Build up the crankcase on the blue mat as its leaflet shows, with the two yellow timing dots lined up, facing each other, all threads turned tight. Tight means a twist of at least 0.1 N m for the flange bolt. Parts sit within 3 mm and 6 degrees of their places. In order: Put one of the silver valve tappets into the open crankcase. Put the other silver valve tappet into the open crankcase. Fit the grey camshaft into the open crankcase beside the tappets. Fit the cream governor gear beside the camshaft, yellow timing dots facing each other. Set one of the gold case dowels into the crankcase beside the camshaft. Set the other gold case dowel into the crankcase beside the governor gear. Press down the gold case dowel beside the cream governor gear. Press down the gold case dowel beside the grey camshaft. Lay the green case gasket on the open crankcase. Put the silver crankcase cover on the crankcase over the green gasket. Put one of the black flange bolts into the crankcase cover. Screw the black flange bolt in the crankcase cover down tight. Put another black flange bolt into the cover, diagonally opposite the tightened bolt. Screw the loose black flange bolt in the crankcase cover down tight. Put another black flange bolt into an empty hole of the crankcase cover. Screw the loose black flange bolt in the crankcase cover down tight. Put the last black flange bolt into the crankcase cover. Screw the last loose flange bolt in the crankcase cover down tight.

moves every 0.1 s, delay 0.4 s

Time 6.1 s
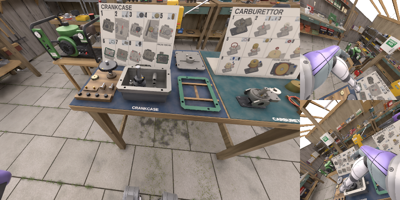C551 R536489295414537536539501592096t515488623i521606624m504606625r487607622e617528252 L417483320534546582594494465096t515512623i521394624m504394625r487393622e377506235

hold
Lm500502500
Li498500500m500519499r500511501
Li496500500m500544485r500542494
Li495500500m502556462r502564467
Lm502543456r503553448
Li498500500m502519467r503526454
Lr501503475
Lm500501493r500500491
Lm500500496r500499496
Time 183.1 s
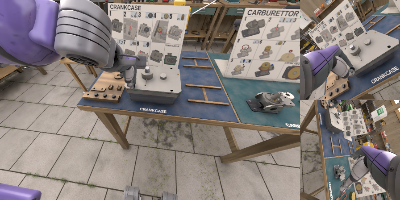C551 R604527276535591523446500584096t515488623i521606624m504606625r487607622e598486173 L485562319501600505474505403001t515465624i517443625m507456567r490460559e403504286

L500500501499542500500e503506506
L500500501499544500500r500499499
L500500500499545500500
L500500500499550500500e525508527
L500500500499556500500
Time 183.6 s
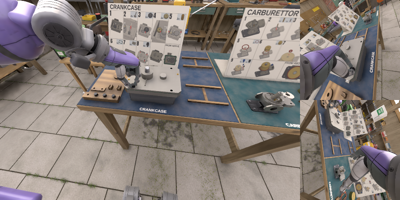C551 R604527276536591523446500584096t515488623i521606624m504606625r487607622e598486173 L485561319504600503411505454001t516465624i517442625m507455564r490458556e393512278

L501500500499559501500
L501500500499561501500e552504536
L501500500499561501500
L501500499500560501500e554498525
L500499500500542501500
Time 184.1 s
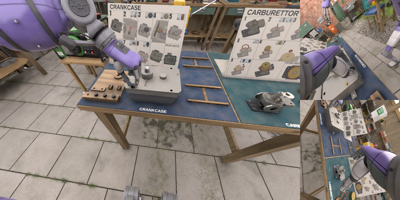C551 R604527276536591523446500584096t515488623i521606624m504606625r487607622e598486173 L485561319505600499408505539000t517464624i517441626m507455563r490457555e403516289

L500499500499517501500
hold
hold
L500499500500499500500t501488496i501515495
L500499500501498500500t500495498i500506498
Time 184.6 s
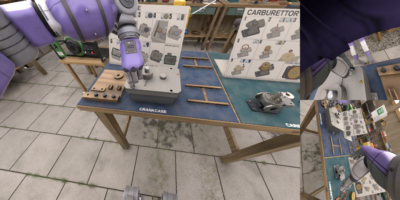C551 R604527276536591523446500584096t515488623i521606624m504606625r487607622e598486172 L485562319502600495482505598000t516464624i517441626m507455563r490457555e427518302

L499499500501495500500t500501500i501500500
L500498500500492500500i501499500
L500498500500486500500t501502500i501498500
L500499500500478500500t501502500i500498500e481498493
L499500500500463500500t500504500i499497500
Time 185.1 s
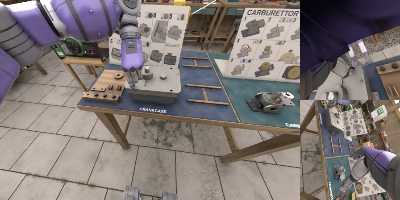C551 R604527276536591523446500584096t515488623i521606624m504606625r487607622e598486173 L485562319501600495485505599001t516464624i516441626m507455563r490457555e428518303

L499500500500449500500t500503500e456498477
L499500499500442499500m500500501r500500501
L499500499500441499500m500501505r500502504e452494465
L499500499500443499500t499501500i499500499m500500505r500501505
L500499500500445499500m500501504r500501505
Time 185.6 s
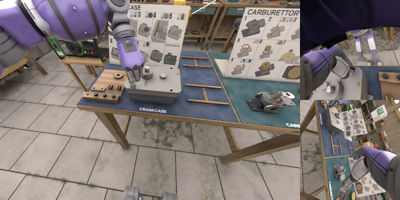C551 R604527276535591523446500584096t515488623i521606624m504606625r487607622e598486172 L485561319502600496458505591005t516467624i517438626m507455563r490457555e419517299

L500499500500450499500m500502504r500501506e478484473
L500500499500457499500m500502504r500501505
L500500499500460499500r500501504
L501500499500460499500m500500502e497498496
L501500499500459500500m500499502e503507506
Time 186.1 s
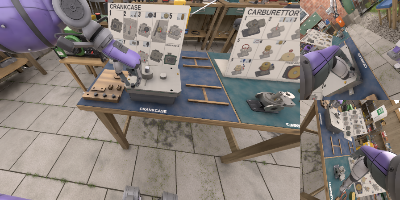C551 R604527276535591523446500584096t515488623i521606624m504606625r487607622e598486173 L485561319504600500400504500009t515470624i516436625m507456568r490459560e397514283

L500500500500458500500e509515515
L500500501500453500500
L501499501500447500500m499499501
L502499500501442500500m499499501
L501500500501440500500e559480536
